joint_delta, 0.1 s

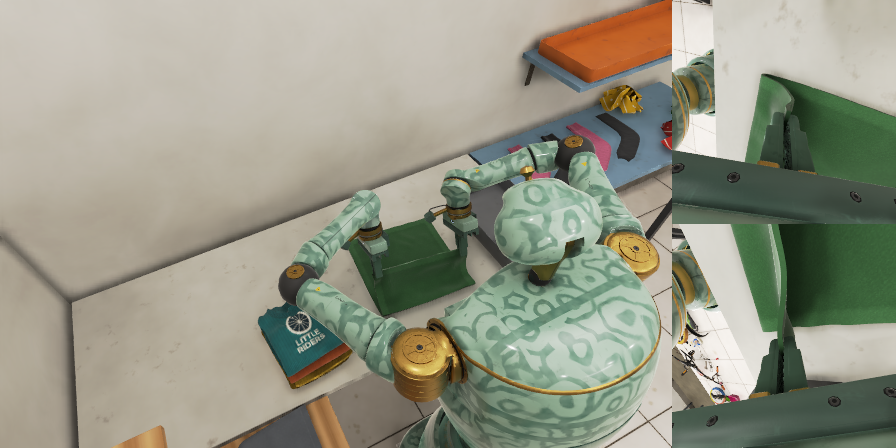R joints 107 31 -114 102 -92 92 -51, 404 -134 890, -39 3 -92, 92 -7 -40, 3. L joints 91 29 -89 92 145 -123 13, 442 127 909, -38 2 -92, 92 -7 -38, 4. Torso joints 280. Base. Camera -164 470 1914, 62 -24 -75, -42 -90 -6

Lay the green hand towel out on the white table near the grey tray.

R474481494438522517448498 L484465489411523475458502 B500500500
